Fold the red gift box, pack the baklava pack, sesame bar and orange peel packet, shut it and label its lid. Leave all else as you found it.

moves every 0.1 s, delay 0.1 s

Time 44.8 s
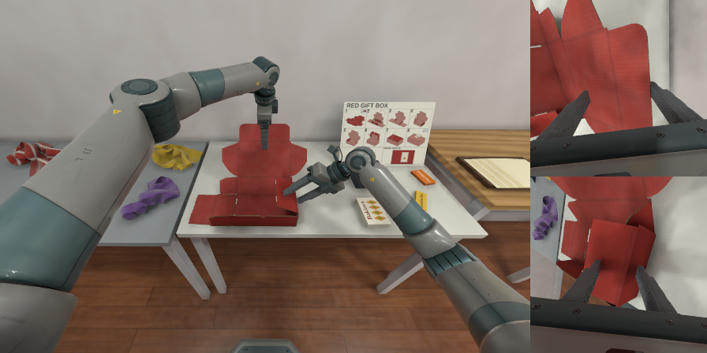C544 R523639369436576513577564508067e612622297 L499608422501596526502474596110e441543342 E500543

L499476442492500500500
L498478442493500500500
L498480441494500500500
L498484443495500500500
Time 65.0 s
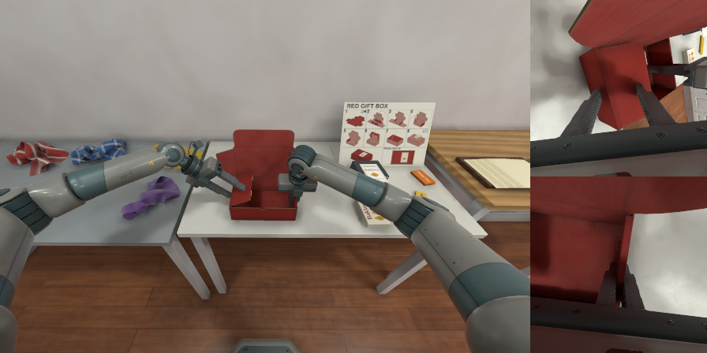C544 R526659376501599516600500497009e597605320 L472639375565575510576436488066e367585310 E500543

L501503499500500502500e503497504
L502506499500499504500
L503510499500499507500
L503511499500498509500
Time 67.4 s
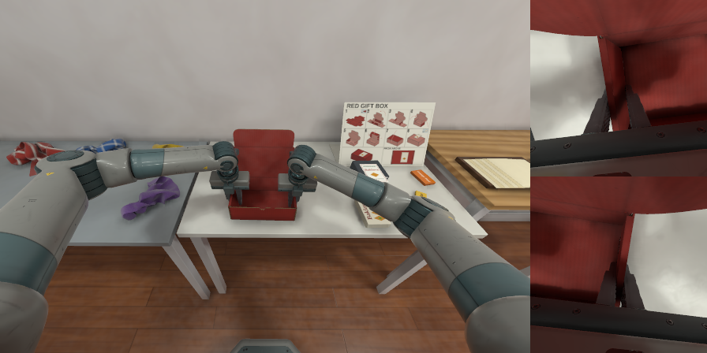C544 R526659376500599516600500497009e597605320 L469656376501599515600499498021e392576331 E500543

hold
hold
hold
hold
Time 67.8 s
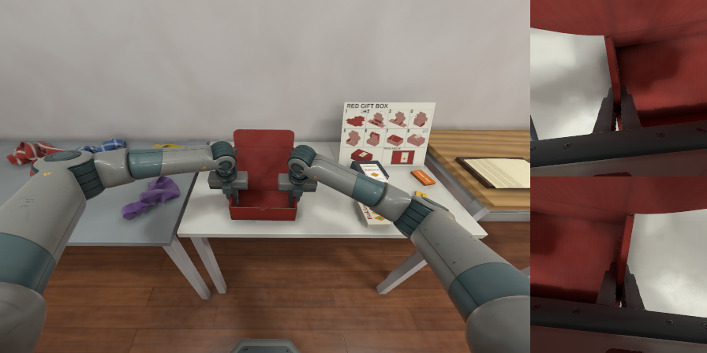C544 R526659376501599516600500497009e597605320 L467656376500599515600500498009e391575330 E500543

hold
L502504499
L502508499
L502512499
L502516499
L501517499
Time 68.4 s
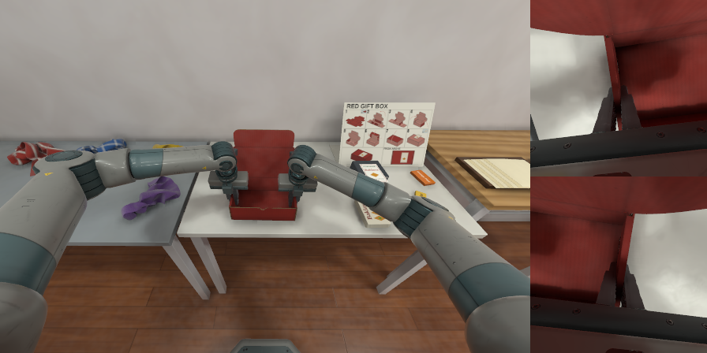C544 R526659376501599516600500497009e597605321 L468656377500599515600500497009e392575331 E500543

hold
hold
R499500499 L501507499
R499499499 L501500499
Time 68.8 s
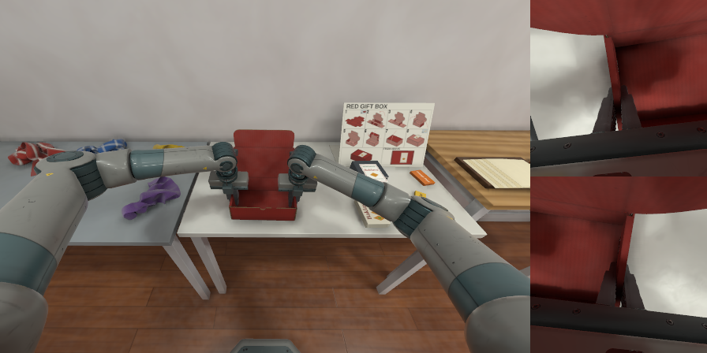C543 R526659377501599516600500497009e596605321 L468656377500599516600500497009e392576332 E500543

L501499499
R500499499500500500517 L502499499500500500517
hold
hold
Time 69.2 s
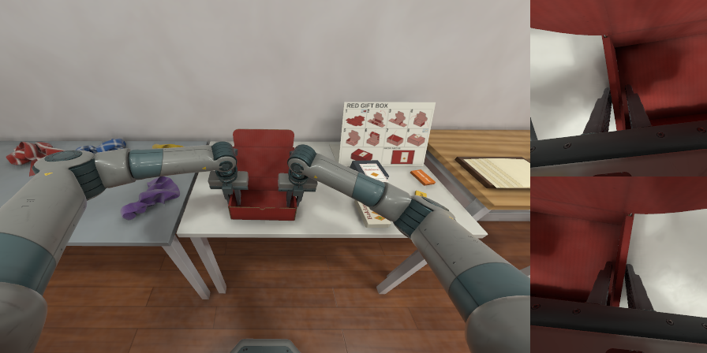C544 R526659376501599516600500497026e597605320 L468656376500599516600500497026e391575330 E500543

hold
R499496498 L500494498
R500483497 L500477496
R500467495 L500456494
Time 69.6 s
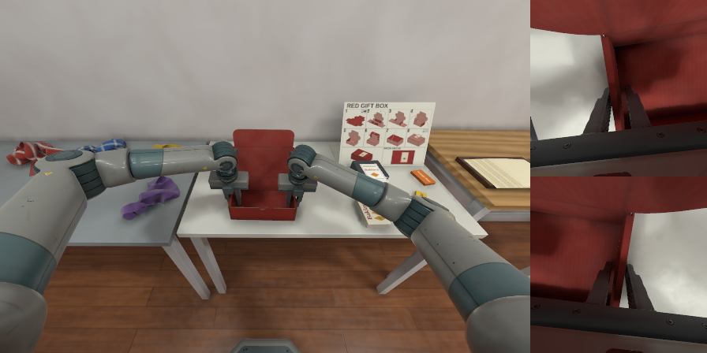C544 R526658375501599515600500497026e597605320 L468655376500599515600500497026e392575330 E500543

R500456493500499500500e505474511 L501441492
R500453492e508462515 L501440491
R500453492e511452516 L500459493
R501456493e510450515 L500480497
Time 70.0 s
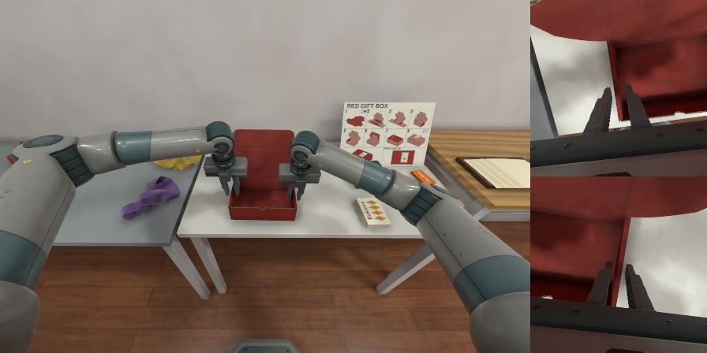C544 R526644373501599516600500498026e599597323 L468636374500599516600500497026e389566331 E500543

R500469495e506464510
R500486497 L500500499
R499503497 L500506498
R499512497500500500474 L501513497500500500474
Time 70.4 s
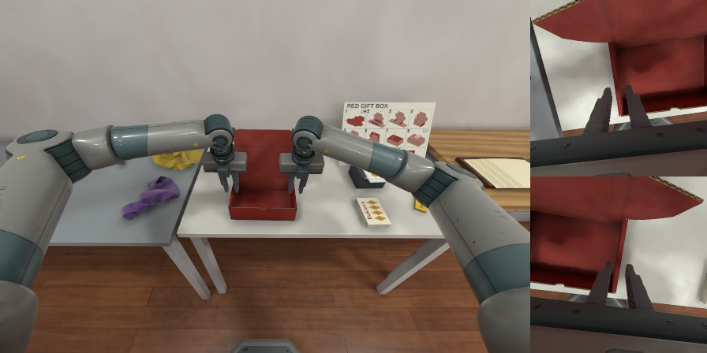C544 R526634372501599515600500498026e602583327 L468634373500599516600500497026e389563331 E500543

R499515497 L501516497
R500514498 L501514498
R500512499 L500512499
R501511499 L500511499
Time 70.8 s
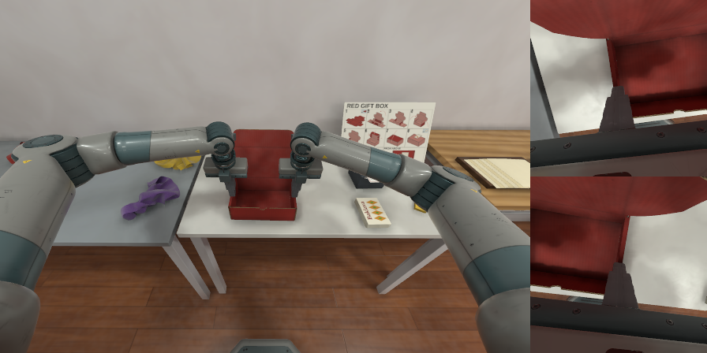C544 R526639371501599515600500498000e602586326 L468639373500599516600500497000e389566331 E500543

R501510499 L500509499
hold
hold
hold
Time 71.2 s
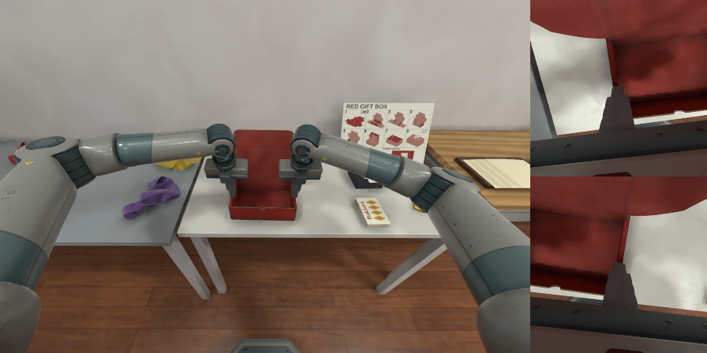C543 R526640372500599516600500498000e602586327 L468640374500599516600500497000e390567332 E500543

hold
hold
R508486499
R519467498500500500540
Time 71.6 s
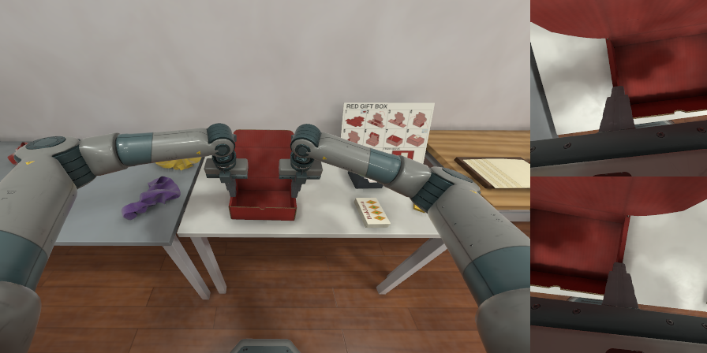C543 R526639372500599516600500498000e602586327 L468640374500599516600500497000e390567332 E500543

R541466497501500500540 L499508499
R560482494502499500540
R573501493502499500540
R577509494502499500540
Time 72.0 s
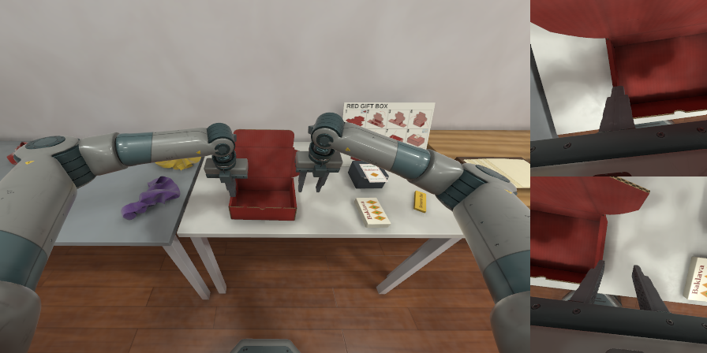C544 R541631371500598517600500498067e612581323 L469640373500599516600500497000e390567331 E500543

R577512494502499500536
R577513493502499500500
R576513492503499500500
R576513493
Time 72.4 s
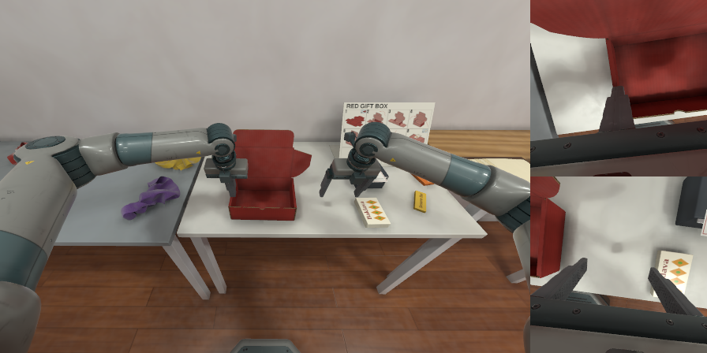C544 R568635368499598520600501500116e633580306 L468640373500599516600500497000e389567331 E500543

R576513493503499499500
R572515493
R555523494502500499500
R534531496
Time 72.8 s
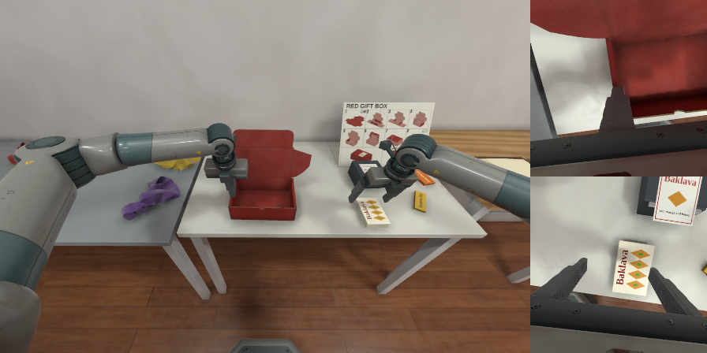C544 R595641366500597523600500501116e648577287 L468640374500599516600501497000e389567332 E500543

R515526498501500500500
hold
hold
hold
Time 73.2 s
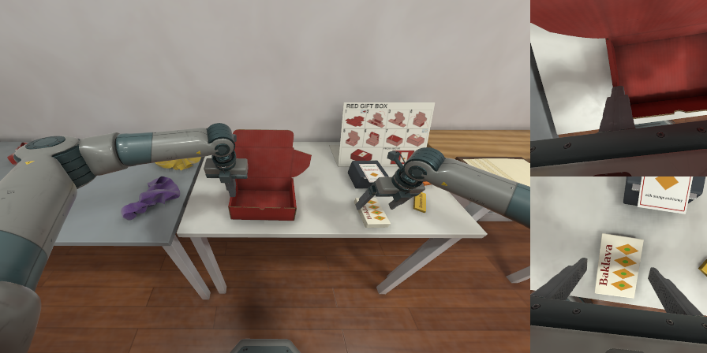C544 R601649365499597524600501501116e651578280 L468640374500599516600501497000e389567332 E500543

R499499500500500499500
hold
R498503500
R498509500
R498514500
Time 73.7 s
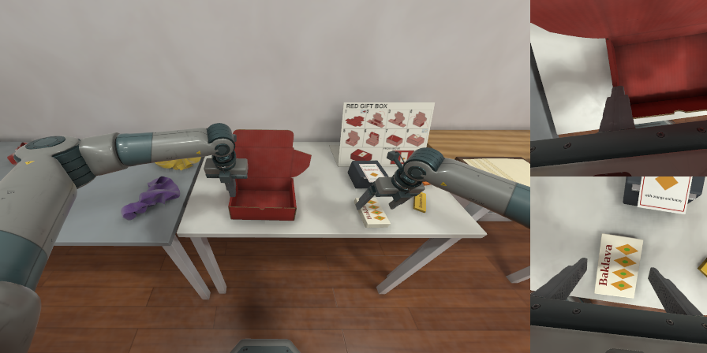C544 R601649365500597524600500501116e651578280 L468640374500599516600501497000e389567332 E500543

R499517501
R499518501
R499518501
R498514500
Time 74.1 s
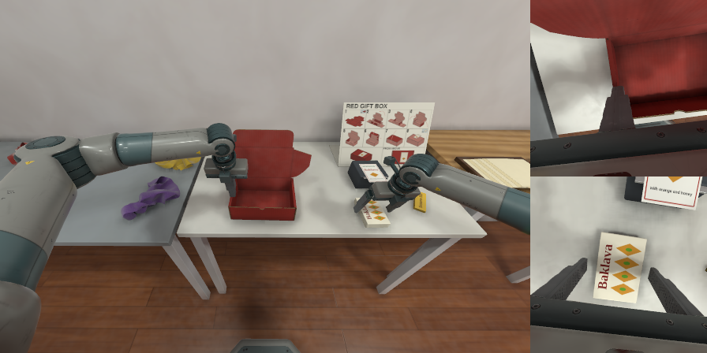C544 R601655365500597524600500501116e650581281 L468640374500599516600501497000e389567332 E500543

hold
R499502500500500500474
hold
hold
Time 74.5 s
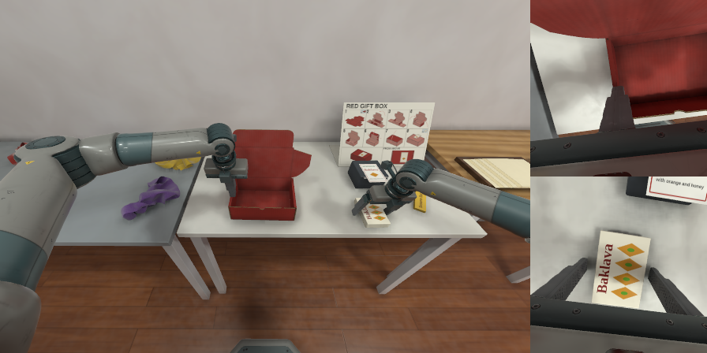C544 R601658365500597524600500501104e650582281 L468640374500599516600501497000e389567332 E500543

hold
R499499499500500500493
hold
hold
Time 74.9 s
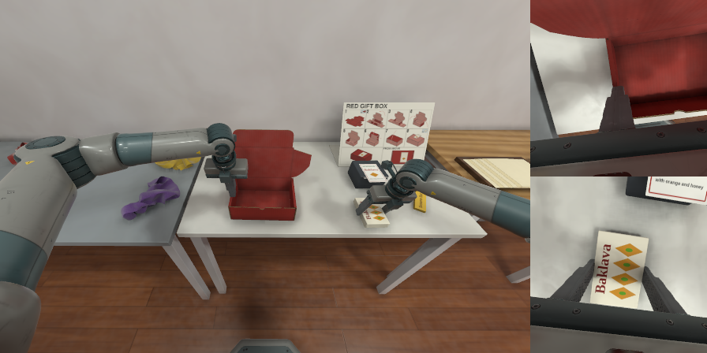C544 R601658365500597524600500501085e650582281 L468640374500599516600501497000e389567332 E500543

hold
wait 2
R495473500500501500497 L497485498e497488500
R488450501 L492466497500500499530
R467443503 L475459495
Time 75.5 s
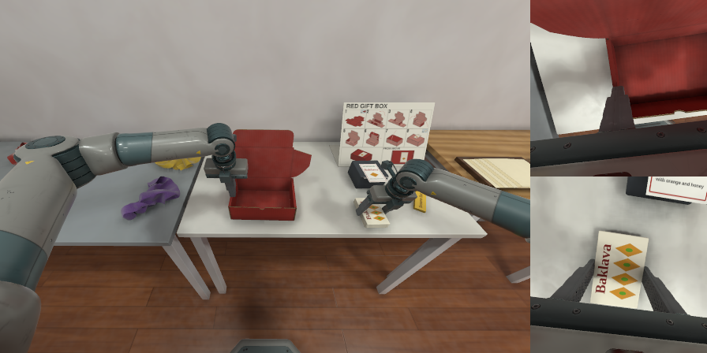C544 R600657365500597523600500501084e650581280 L468639373500599515600501497000e389566331 E500543

R447455502501500500500 L455469490
R430470502501500500500 L440484487
R425478504 L438493488
R423483505500501500500 L457497492
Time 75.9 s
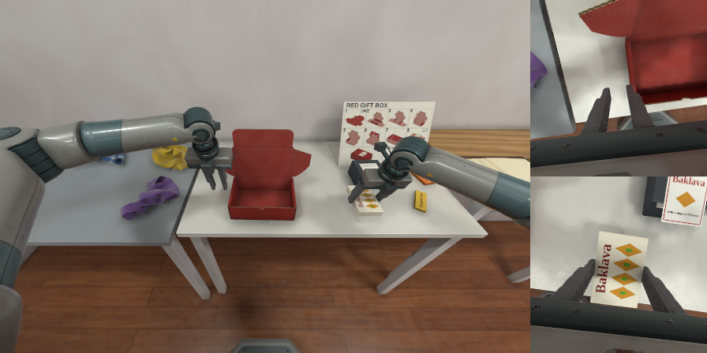C544 R585640366500597525600500500084e645579290 L455627371501599516600500497030e377559325 E500543

R424484505 L480499495
R425484506500501500500
R426484506
R425485508500501501500 L500499499
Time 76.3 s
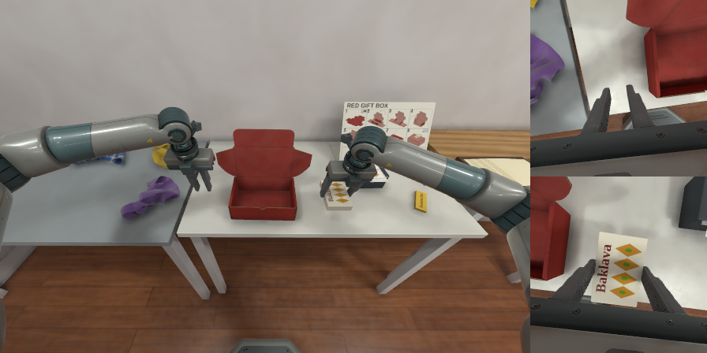C544 R558634368501597524600500499084e630582308 L445627369501599516600499497030e369558318 E500543

R424487509
R424490512
R424493514500501500500
R425494516
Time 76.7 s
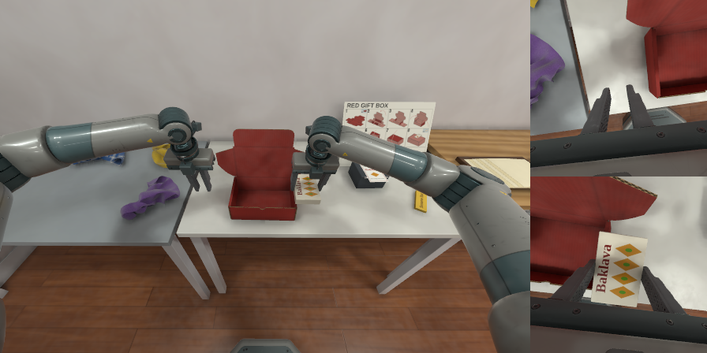C544 R532630372500597524600500498084e608582324 L445627369501599515600500497030e369558318 E500543

R430494515
R452495510
R477497505
hold
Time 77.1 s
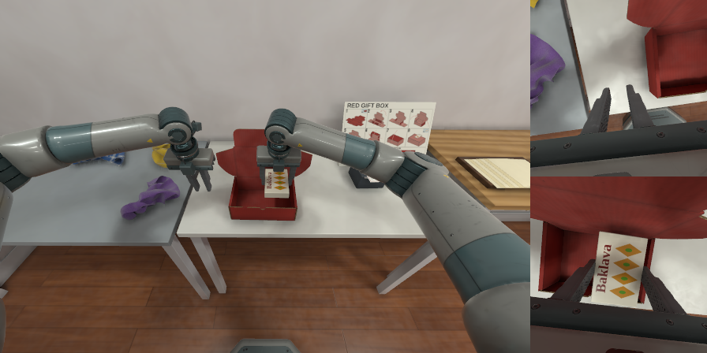C544 R507628378501597523600500497084e585580334 L445627368501599515600500497030e370558318 E500543

R502499499
hold
hold
hold
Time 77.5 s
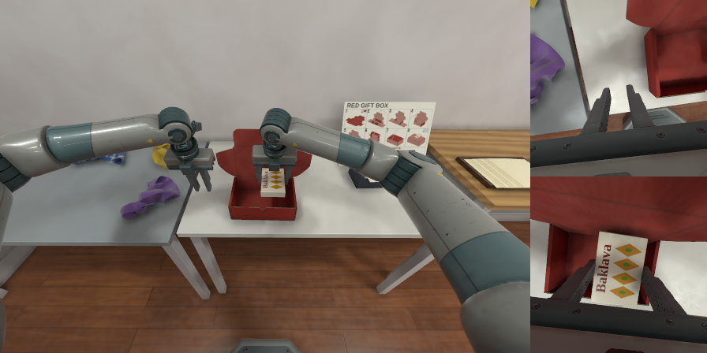C544 R506628378501597524600500497084e583580335 L445627369501599516600500497030e369558318 E500543

L500499498
L500499498
hold
hold
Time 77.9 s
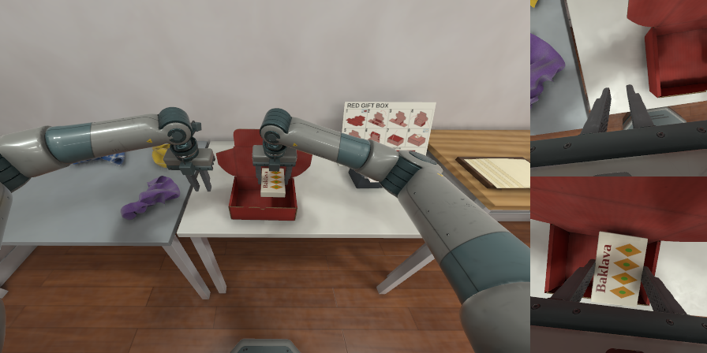C544 R506628378501597524600500497084e584580335 L445627368501599515600500497030e369558318 E500543

R502513498
R503528497e501519494
R503543497e501528491
R502548498
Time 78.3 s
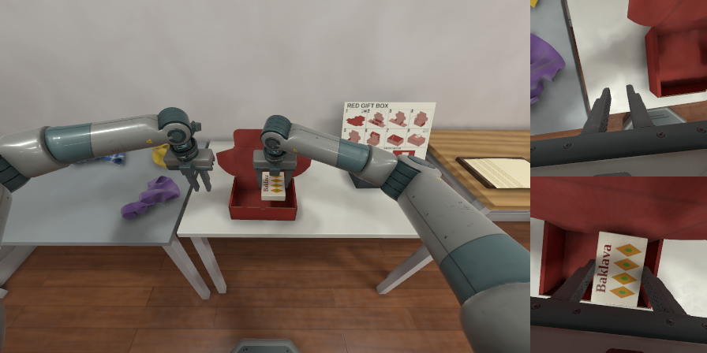C544 R506635378501597524600500497084e584583334 L445627368501599515600500497030e369559318 E500543

R501546498
R501539499
R500530499
R501521499
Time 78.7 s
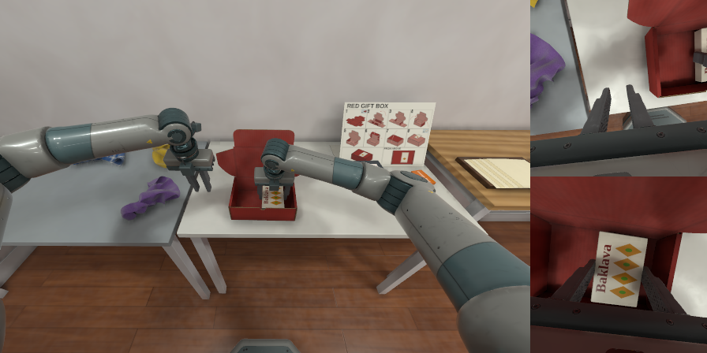C544 R506651378501597524600500497084e585592330 L444627368501599515600500497030e369559318 E500543

R501512499
hold
hold
hold
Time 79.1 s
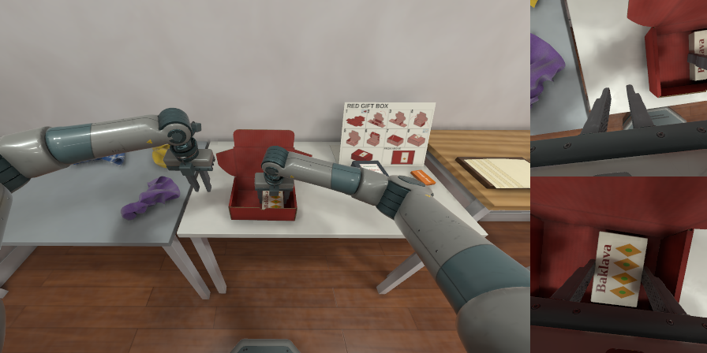C544 R506656378501597524600500497084e585595329 L445627368501599515600500497030e369559318 E500543

hold
hold
hold
R501497499
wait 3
R500499499500500500509 L515477489502504500500
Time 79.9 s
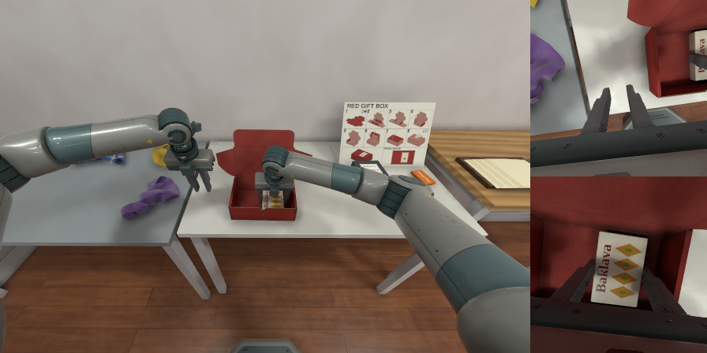C544 R506655378501597524600500497084e585595329 L445627368501599515600500497030e369559318 E500543

R500496499 L529454480504508500500
R500477497 L540436473505511500500
R502455496 L542434472504511500500
R502439496e500472510 L543434471504512500500e523461514
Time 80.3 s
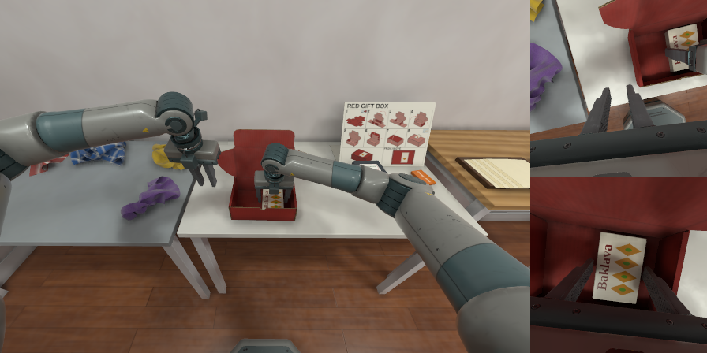C544 R506651377501597524600500497093e585594330 L454612362503598520599500488030e372553320 E500543

R506437494500499500500e503471509 L539438473504511500500
R523449489500494500500 L527457481503508500500
R545464483500488500500 L514479490
R564479478500483500500
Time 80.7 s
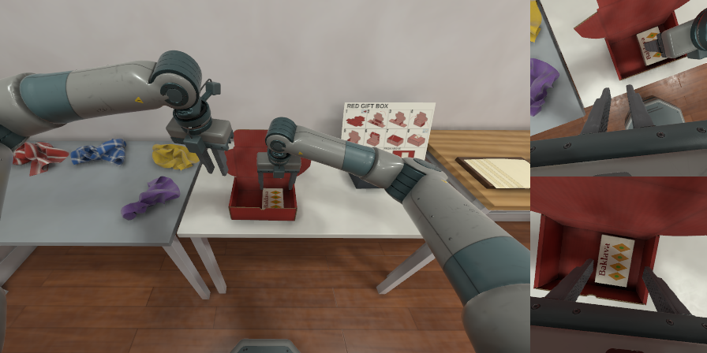C544 R511631375500597525600500501093e588584333 L466593354505597524597501476030e379539324 E500543

R568489477499481500500 L502499499
R550495482499486499500
hold
hold
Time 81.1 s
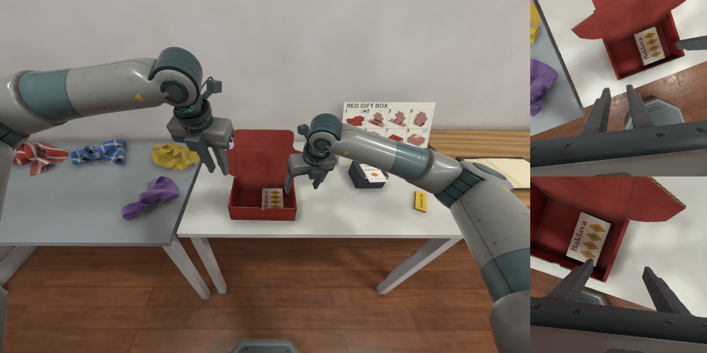C544 R530627368495597524598500520093e610580324 L466592354505597524597501476030e379539325 E500543

R499500499
hold
hold
R501499499
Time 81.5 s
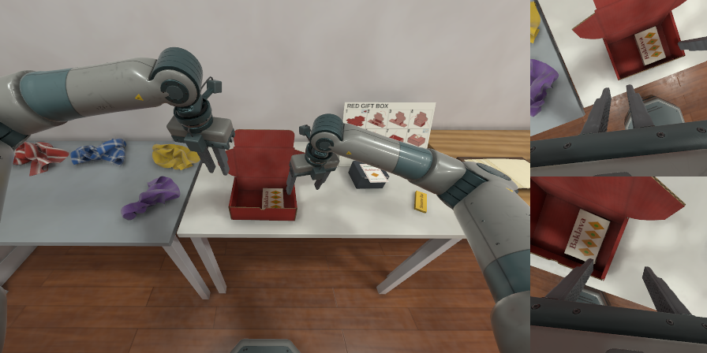C544 R531627368495597523598500521093e612579323 L466593354506597524597500476030e380539324 E500543

L501498498
R501500500
hold
hold
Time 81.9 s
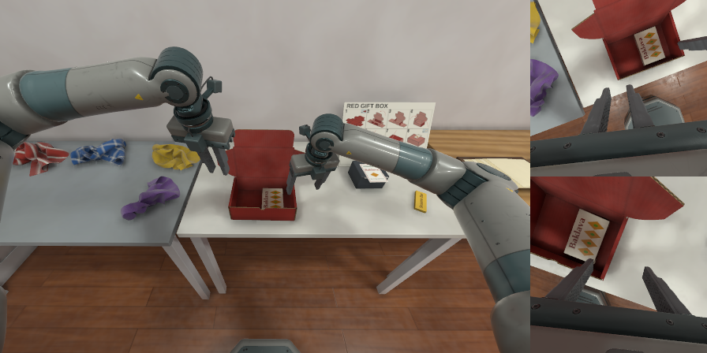C544 R532627368495597523598500521093e612579323 L466592354506597524597500476030e380538325 E500543

hold
hold
B503496498
B508488494
B513478490
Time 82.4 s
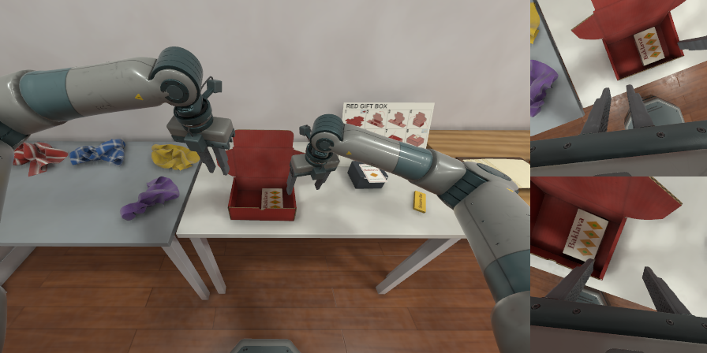C544 R532627368496597523598499521093e612580323 L467592354506597524597500476030e380538325 E500543

R504501501500500501500 L505500501 B518469487
B523461483
B527455480
B529450477
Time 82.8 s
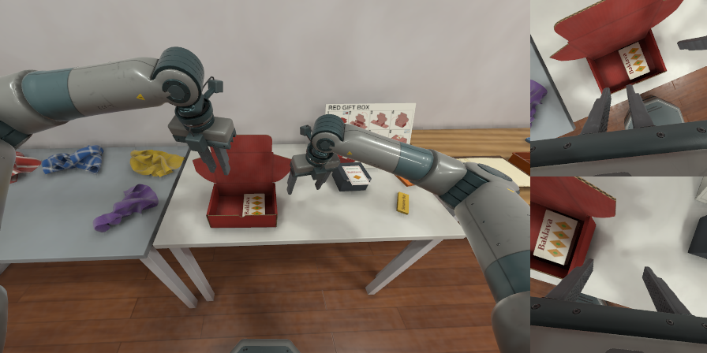C544 R532628368495597523598500521093e610580322 L467592354506597524597500476030e378538323 E500543

B531446476
B533442474
L502498498500500500500 B535440473
L502499499 B535440473
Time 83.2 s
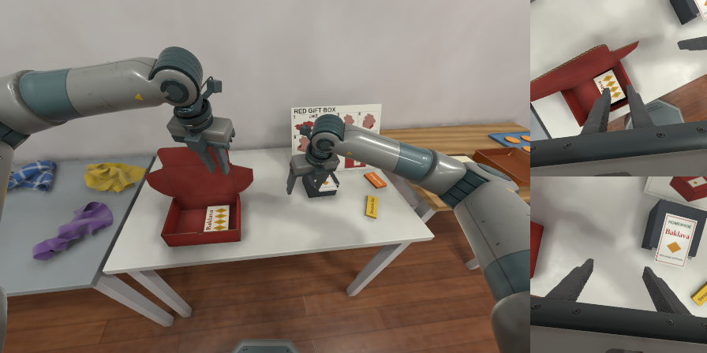C544 R532628368495597524598500521093e609580322 L467592354506597524597500476030e376538322 E500543

R501499499 B534442474
B532445475
B529449476
B526454479
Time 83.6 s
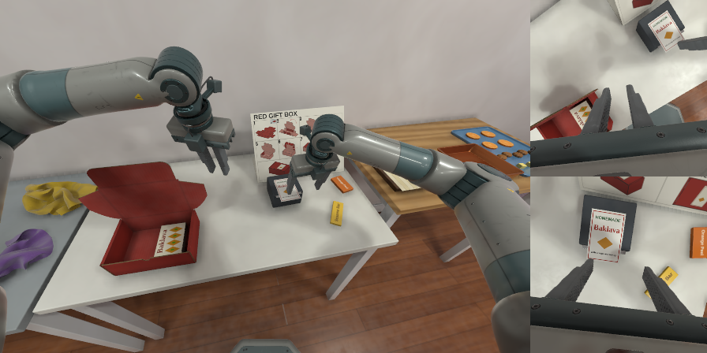C544 R531628368495597523598500521093e608580321 L466592353506597523597500476030e376538321 E500543

B523461482
B519468486
B514476489
B509485493
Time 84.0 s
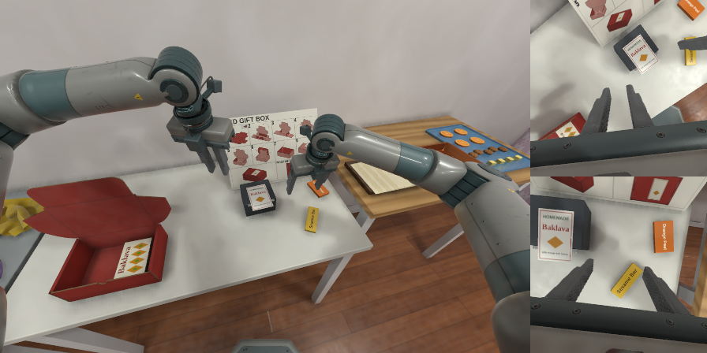C544 R531628368495597523598500521093e610579322 L466592353505597523597501476030e377538323 E500543

hold
hold
hold
hold
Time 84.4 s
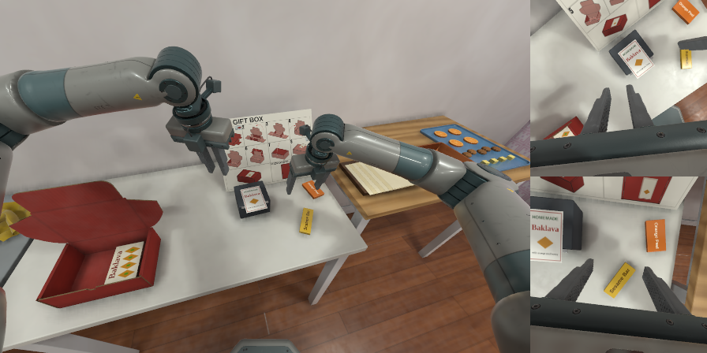C544 R531627368495597523598500521093e612580323 L466592353506597524597500476030e380538324 E500543

hold
hold
hold
hold
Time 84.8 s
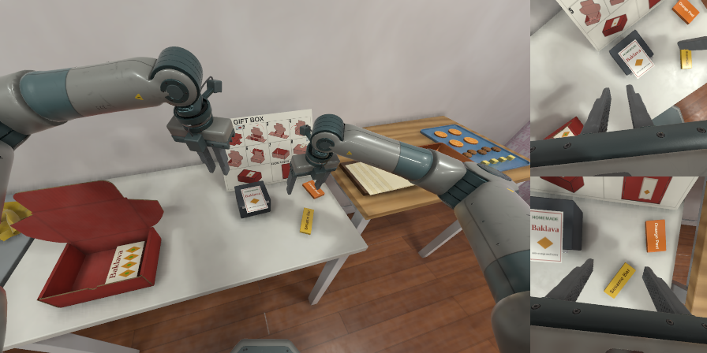C544 R531628368495597523598500521093e612580322 L466592354506597524597500476030e380538324 E500543

hold
R513508519500495500492 L523515500500500500540
R527518539500491500500 L548532502500501500500
R538526554500488500500 L567545503
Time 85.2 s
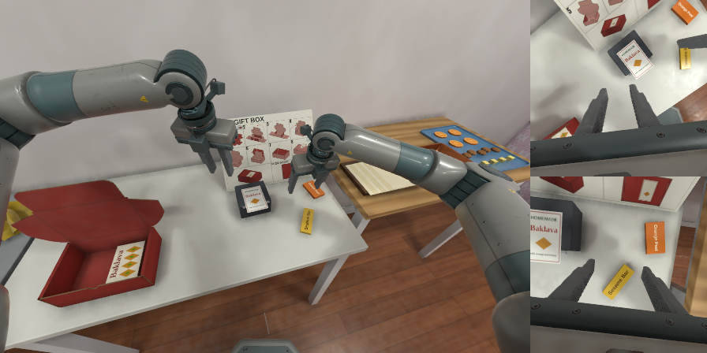C544 R534629372495597523597500524085e613580323 L471595354506597524597500476057e382539326 E500543

R541528556500487500500 L571546503
R537530551501488500500 L569546502501501500500
R531532543501490500500 L568545501501502499500
R520536528501493500500 L568545501
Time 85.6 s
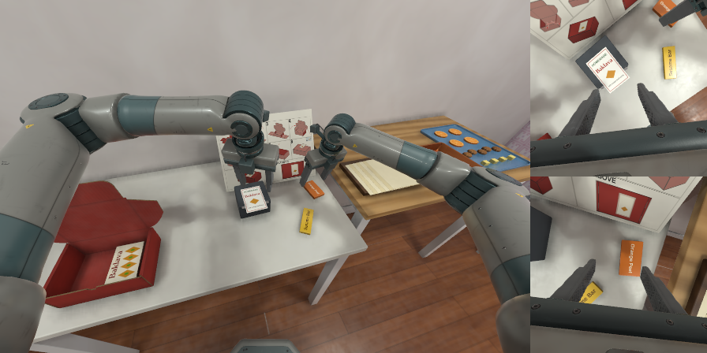C544 R547639390491597521592500538085e616581319 L495612355505597523597501475070e403548337 E500543

R510537514 L568545502501502499500
R503528504 L568546502
L567546502
L563547502500501499500
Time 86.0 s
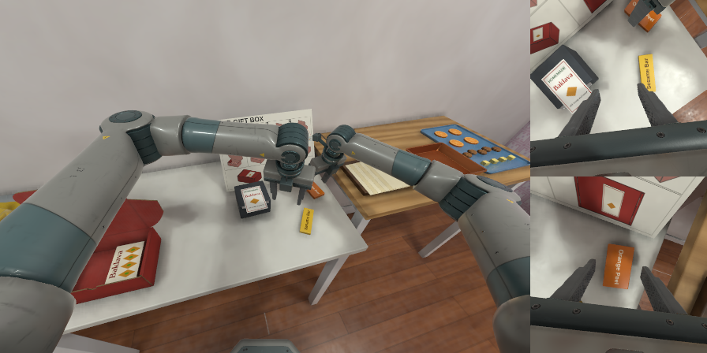C544 R551651396490597521590500543085e615585318 L519629355506597523596501473070e427558342 E500543

L555548502
L536549501501501499500
L518546500
L504531500
